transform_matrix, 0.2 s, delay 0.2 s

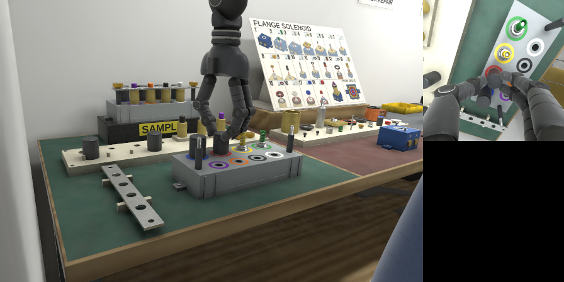R 594 23 105, 0 0 -100, -93 -37 0, 25, tips 0 -25 176, 15 23 178, -15 23 178. Base. Camera 55 386 268, 81 -51 -28, -52 -85 4
matrix: 0.367 -0.930 -0.004 0.594 -0.930 -0.367 0.005 0.023 -0.006 0.002 -1.000 0.105; gripper: 0.025; thumb: 0.000 -0.025 0.176; index: 0.015 0.023 0.178; middle: -0.015 0.023 0.178
base: 0.000 0.000 0.000

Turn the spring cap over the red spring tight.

matrix: -0.381 -0.925 -0.005 0.593 -0.925 0.381 0.004 0.021 -0.002 0.006 -1.000 0.105; gripper: 0.010; thumb: 0.000 -0.011 0.171; index: 0.015 0.013 0.175; middle: -0.015 0.012 0.175
